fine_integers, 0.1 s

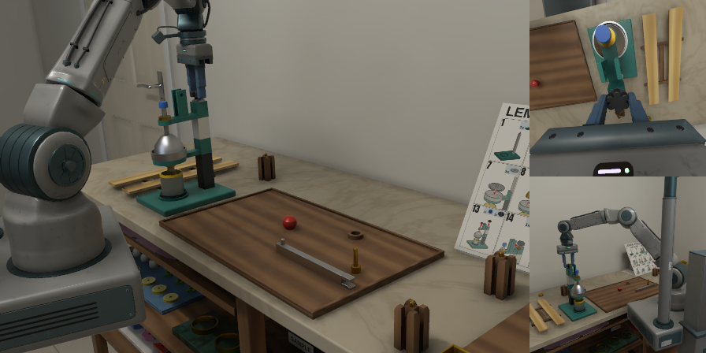R 440 472 271, 0 0 -100, -18 98 0, 35. Camera 77 -929 486, 34 89 -30, 93 -37 -6
43988,47169,27081,2778,-31278,-26,3532

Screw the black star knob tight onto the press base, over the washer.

43991,47192,27076,-1724,-31356,-20,2733
